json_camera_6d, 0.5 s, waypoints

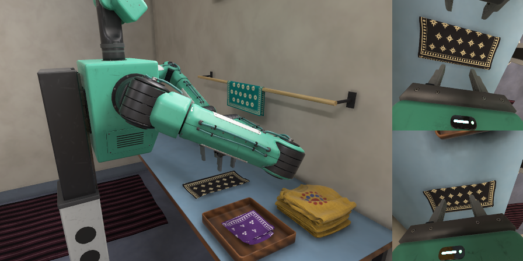R 132 159 1146, -3 91 41, -88 17 -45, 58. L 67 126 1253, 8 97 21, -87 17 -46, 61. Base. Camera 637, -3 -95 -31
{"right": {"position": [0.132, 0.159, 1.146], "rotation": [0.479, 0.374, -0.795, -0.878, 0.174, -0.447], "gripper": 0.058}, "left": {"position": [0.067, 0.126, 1.253], "rotation": [0.482, 0.145, -0.864, -0.872, 0.171, -0.458], "gripper": 0.061}, "base": [0.000, 0.000, 0.000]}

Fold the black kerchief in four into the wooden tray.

{"right": {"position": [0.128, 0.159, 1.147], "rotation": [0.453, 0.378, -0.808, -0.891, 0.157, -0.426], "gripper": 0.061}, "left": {"position": [0.069, 0.125, 1.254], "rotation": [0.451, 0.142, -0.881, -0.889, 0.158, -0.430], "gripper": 0.061}, "base": [0.000, 0.000, 0.000]}
